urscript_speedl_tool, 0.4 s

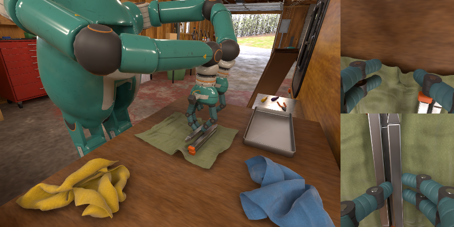R 110 291 545, -1 100 0, -82 -1 58, 9, tips 0 -14 146, 12 13 147, -12 13 147. L 158 283 680, -18 98 11, 81 21 -55, 40, tips 0 29 145, 12 -28 147, -12 -28 147. Base. Camera 1138, 1 41 91, 100 -3 0

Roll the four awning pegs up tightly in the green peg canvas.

speedl(in_tool([0.000, -0.015, 0.003, 0.00, 0.00, -0.03]), a=5) # right
rq_move(255) # right
set_thumb([0.000, -0.003, 0.000]) # right
set_index([0.000, 0.002, 0.000]) # right
set_middle([0.000, 0.002, 0.000]) # right
speedl(in_tool([0.000, 0.000, 0.000, 0.00, 0.00, 0.00]), a=5) # left
rq_move(176) # left
set_thumb([0.000, 0.000, 0.000]) # left
set_index([0.000, 0.000, 0.000]) # left
set_middle([0.000, 0.000, 0.000]) # left
set_base([0.000, 0.000, 0.000])
